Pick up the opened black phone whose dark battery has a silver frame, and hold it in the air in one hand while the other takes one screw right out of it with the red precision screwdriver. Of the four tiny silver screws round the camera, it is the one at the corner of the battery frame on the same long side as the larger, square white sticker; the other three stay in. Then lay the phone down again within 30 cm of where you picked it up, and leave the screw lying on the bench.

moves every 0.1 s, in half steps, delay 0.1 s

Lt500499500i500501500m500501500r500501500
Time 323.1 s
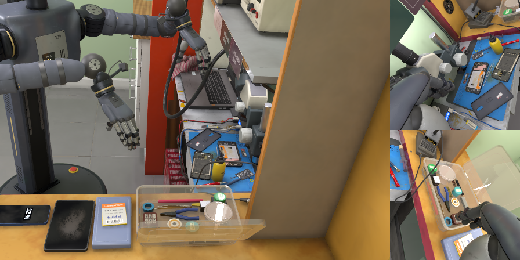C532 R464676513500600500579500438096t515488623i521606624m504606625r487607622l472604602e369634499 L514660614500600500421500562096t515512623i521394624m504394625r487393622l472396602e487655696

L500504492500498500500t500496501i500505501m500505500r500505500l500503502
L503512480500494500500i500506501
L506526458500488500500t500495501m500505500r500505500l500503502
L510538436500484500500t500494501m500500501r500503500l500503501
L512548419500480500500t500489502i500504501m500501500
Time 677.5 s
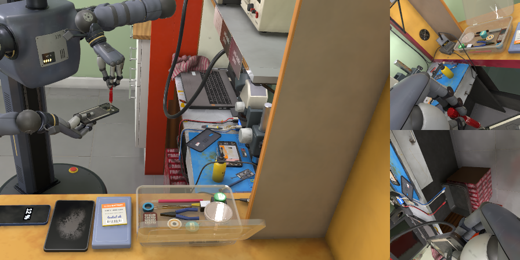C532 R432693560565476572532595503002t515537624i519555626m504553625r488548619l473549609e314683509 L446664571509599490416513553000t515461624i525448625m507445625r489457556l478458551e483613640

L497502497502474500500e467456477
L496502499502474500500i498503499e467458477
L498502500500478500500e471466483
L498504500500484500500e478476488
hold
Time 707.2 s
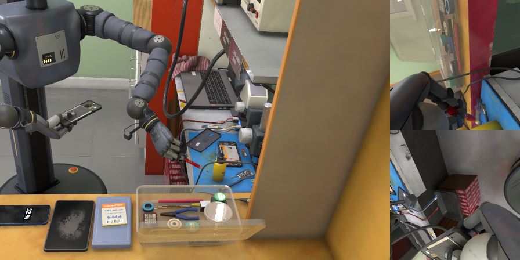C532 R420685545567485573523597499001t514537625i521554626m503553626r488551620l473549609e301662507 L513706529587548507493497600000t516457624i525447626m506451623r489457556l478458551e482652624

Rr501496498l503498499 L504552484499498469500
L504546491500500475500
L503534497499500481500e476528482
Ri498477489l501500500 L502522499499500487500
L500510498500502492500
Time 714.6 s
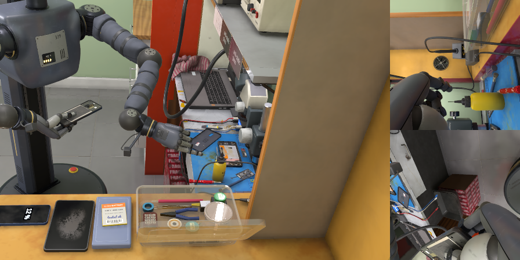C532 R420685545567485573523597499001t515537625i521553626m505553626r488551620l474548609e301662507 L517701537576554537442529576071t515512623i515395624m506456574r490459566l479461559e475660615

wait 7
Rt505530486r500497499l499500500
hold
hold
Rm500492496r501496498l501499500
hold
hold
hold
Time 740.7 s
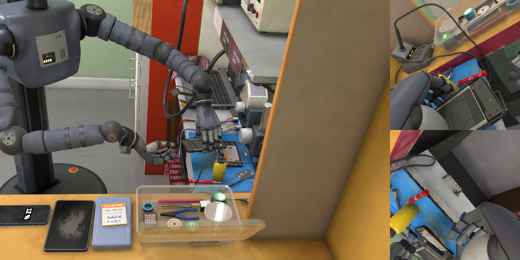C532 R502710545595491531512599493021t515529624i521565625m504565625r487565621l472567609e376698525 L529709557500600493467507594065t515492624i520412625m504411625r487411622l473416609e489669656

R443492480 L499500498500490498500
R429488478 L495500495500482500500
R421486478 L495500495500474500500
R417482479 L493504494500468498500
R417480479 L496504493500466498500e499498496
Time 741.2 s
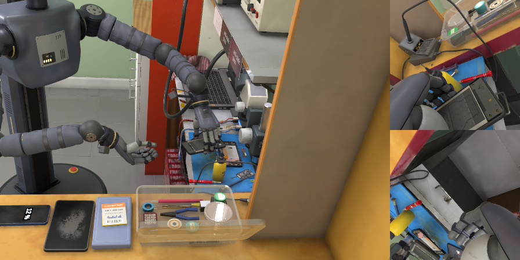C532 R485707540595491531512599493021t515529624i521565625m504565625r487565621l472567609e361699518 L529710556502600493452507588065t515492624i520412625m504411625r487411622l473416609e489669656

R416478481 L496504493499464498500
R416478483 L496502493499464498500
R416478483 L494504492500464498500
R418478484e416462475 L494502492500464498500
R426480484 L494504490500464498500
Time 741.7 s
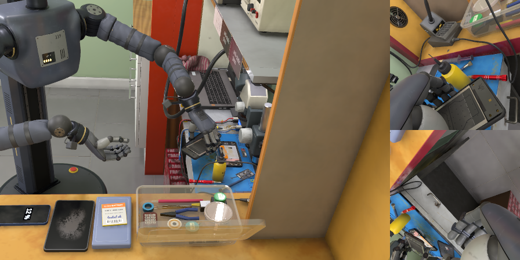C532 R462702535595491531512599493021t515529624i521565625m504565625r487565621l472567609e339695511 L528711554506600494426508567065t515492624i520412625m504411625r487411622l473416609e488670653

R437484486 L496504491500464498500
R455488491 L498508491500464500500
R472494495 L500512490498466500500
R488496497 L501514488499466498500
R496498499 L499514487500466498500
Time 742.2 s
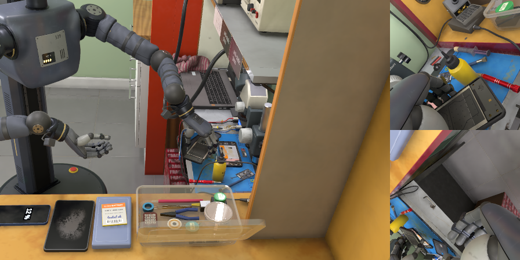C532 R449698532595491531512599493021t515529624i521565625m504565625r487565621l472567609e323686508 L527713551509600496408510539065t515492624i521412625m504411625r487411622l473416609e486673644

L499514487500468498500e486498457
L501514488500472498500
L504516491500478498500
L505520495500486498500
L504520499500494498500
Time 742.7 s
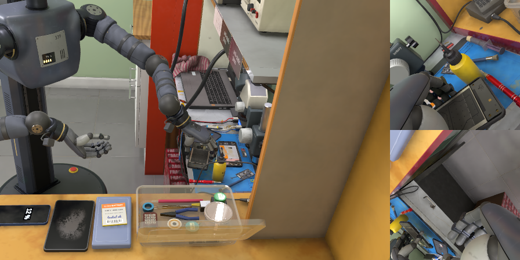C532 R449698532595491531512599493021t515529624i521565625m504565625r487565621l472567609e322686508 L528718549511599499402511514065t515491624i521412625m504412625r487411622l473416609e481673633

L506518500499498498500
L504512499t502468492i500523497m500516497r501507499l500502500
L502510500500500498500t503482494i500516497m500514498r500505500l500511500
Li500512498m500513499r500505500l500514500
Lt502490497i500511498m500509500r500504500l500513500
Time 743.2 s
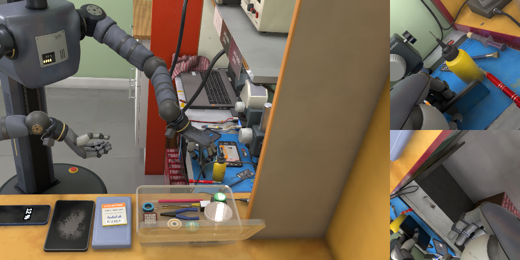C532 R449698532595491531512599493021t515529624i521565625m504565625r487565621l472567609e323686508 L529722548513599499402513512007t516455617i520435623m504431623r488419621l473422609e480675632

Lt502490497i500513497m500507500r500505500l500509500
Lt502489496i500515496m500506499l500506500
L500500500500500500500t502487495i499516496m500506499r500504500l500505500
Lt502486494i499516495r500504499l500504500
Lt502485493i499516495m500506499r500504499l500503500
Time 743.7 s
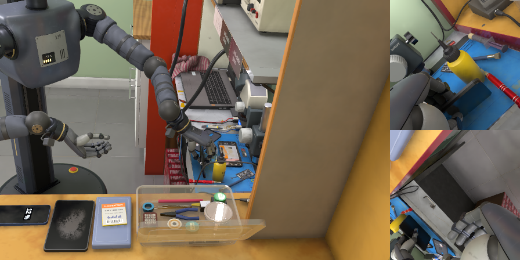C532 R449698532595491531512599493021t515529624i521565625m504565625r487565621l472567609e323686508 L530721548514599498402514512003t516455619i521436625m504437624r488425621l473436609e480675632

Lt502484492i500517494m500507498r500504499l500503500
Li500518494r500503500
Lt502483492
L500504500r500502500l500501500
L504502499500504500500
L509502498500506500500t502482491i499519493m501508497r500502500l500501500
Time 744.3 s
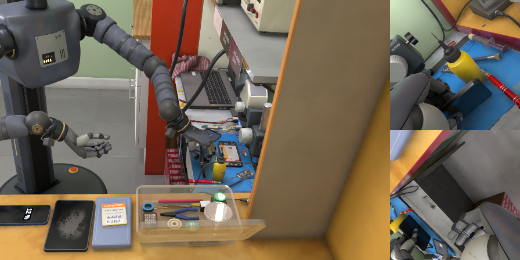C532 R449698532595491531512599493021t515529624i521565625m504565625r487565621l472567609e323686508 L530721548514599498402514512002t516454619i521437625m504438624r488431621l472439609e480675632

L514502495500508498500
L518502494499510498500
L518502494499510498500t501485493i500520493m501509497r500502500l500501500
L519504499501508496500
L517506498501506496500r500502500l501502499
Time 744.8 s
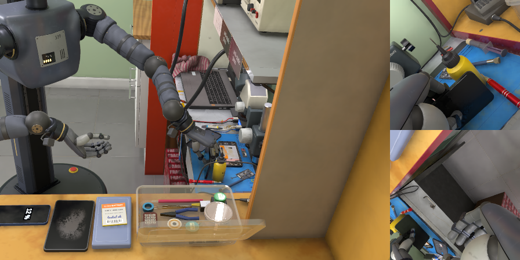C532 R449698532595491531512599493021t515529624i521565625m504565625r487565621l472567609e323686508 L533721547516599497403516519000t516452619i520436625m504438625r488433621l472440609e480674632

L511506499499504498500
L506508500t501484492r500502500l501503499
L506508501500502500500r500502500l500502500
hold
hold
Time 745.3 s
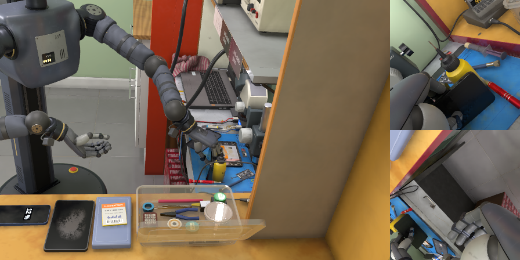C532 R448698532595491531512599493021t515529624i521565625m504565625r487565621l472567609e323686508 L535721547517598496404518523000t516453619i521437625m505439625r488436621l472440609e481674633

L502502500r500502500l501502500
L498498500500500500500
L498496500
L498494500500502494500i499520492m500508496r500502500
L498494501498502485500
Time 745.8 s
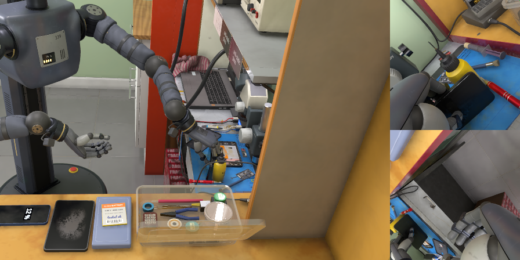C532 R449698532595491531512599493021t515529624i521565625m504565625r487565621l472567609e323686508 L535721547517599496404517523000t517453619i521437626m505439625r488438621l473441610e481674633

L497496503497502479500
L495498503498502475500t500484492r500502500
L495500503497502470500
L495504503498502468500
L496504501497502470500
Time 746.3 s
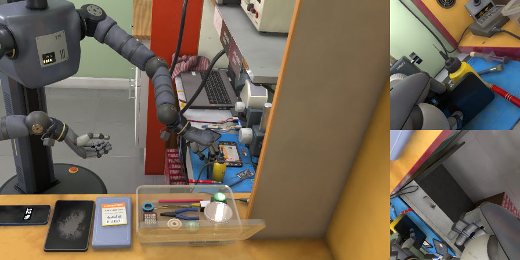C532 R449698532595491531512599493021t515529624i521565625m504565625r487565621l472567609e323686508 L535720547536593493410537525000t517453619i522437626m505439625r488440621l473441610e481678637

L496504501496502474500e497510505
L496504501498502477500
L500504502498500483500
L500504502499500489500
hold
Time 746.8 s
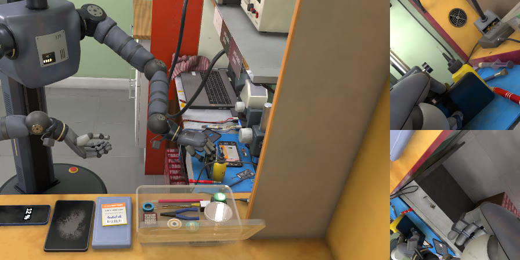C532 R449698532595491531512599493021t515529624i521565625m504565625r487565621l472567609e322686508 L535721547556582491421557525000t517453619i522437626m505439625r488440621l473441610e480681638

hold
hold
Li498521491m500509495r500502500l501500500
hold
L500500502
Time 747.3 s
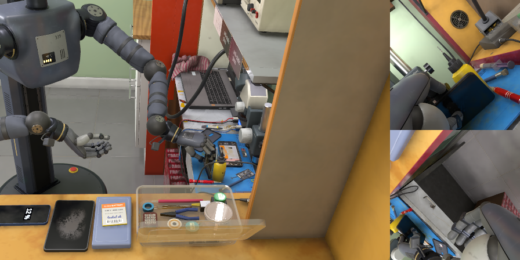C532 R449698532595491531512599493021t515529624i521565625m504565625r487565621l472567609e322686508 L535722548558581490423558525000t517453619i522437626m505439625r488440621l473440610e480681638

hold
hold
hold
L500502500
L500504500
hold
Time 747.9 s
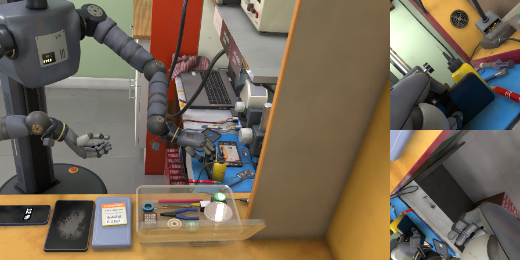C532 R449698532595491531512599493021t515529624i521565625m504565625r487565621l472567609e323686508 L535722548558581490423558525000t517453619i521437626m504439625r488441621l474440610e479681638

hold
hold
Lt499483491l499501500
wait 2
L500502500
hold
Ll500499500
hold
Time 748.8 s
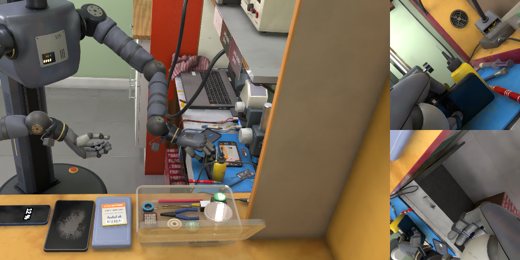C532 R449698532595491531512599493021t515529624i521565625m504565625r487565621l472567609e323686508 L535722548558581490423558525000t516453619i521437626m504439625r488440621l473441610e479682638

hold
Lt500501500i500493500m500492500r500493500l500493500
Lt500501500m500493499r501494499
Lt500501500i500494499m501493499r502494499l500494500
Li500495499r500496500
Lt500499500i500501500m500500501r499498501
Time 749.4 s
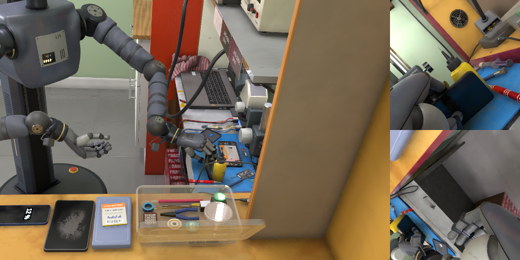C532 R449698532595491531512599493021t515529624i521565625m504565625r487565621l472567609e322686508 L535723548558581490423558525007t516454619i521431625m504433624r488435621l473433610e479682638

Lt500499500i500502501m499502501r499500501
Li500504501
Lm500502500
hold
hold
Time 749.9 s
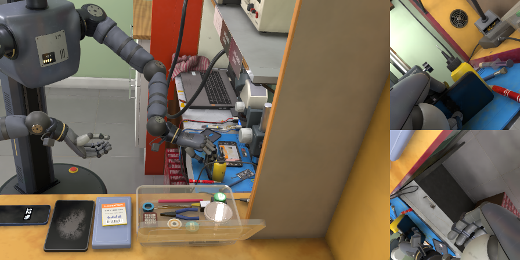C532 R449698532595491531512599493021t515529624i521565625m504565625r487565621l472567609e322686508 L535723548558581490423558525005t516454619i521433626m504434625r488434622l473433610e479682638

Li499491500m500490501r500490500l501487500
Li499486502m500488503r501486502l502487500
Li499486501m500486503r501486502l502487499
Li500486500m500486502r500486501l502487497
Li500486499m500485501r499486500l500488497
Li501486499m500485501r499486499l499488497
